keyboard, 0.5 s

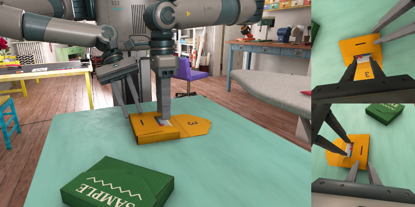R -80 242 631, 32 86 -40, -94 25 -22, 33. L 15 228 586, 0 100 0, -18 0 98, 48. Base. Camera 280, -1 33 95, 100 4 0

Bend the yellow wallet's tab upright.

R> x1 L> d12 r3 w3 e3
